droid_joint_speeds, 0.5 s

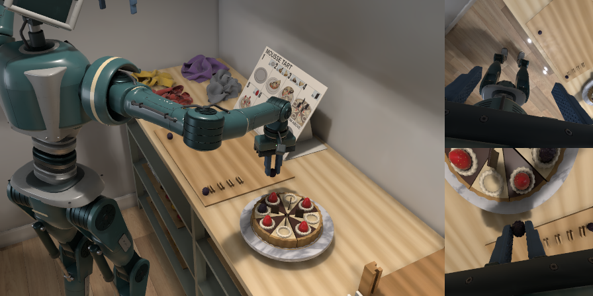R joints 78 110 -93 99 -88 76 -54, 240 -606 137, -1 0 -100, -67 74 1, 20. L joints 150 6 -109 75 -30 98 -117, 352 -18 520, 0 0 -100, 0 -100 0, 110. Torso joints 488. Base. Camera -751 -914 928, 74 36 -57, 43 -90 0

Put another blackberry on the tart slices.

[-0.03, -0.02, -0.14, -0.44, 0.13, -0.14, -0.44, 0.82, 0.00, 0.00, 0.00, 0.00, 0.00, 0.00, 0.00, 0.00, -0.001, 0.000, 0.000, 0.000]
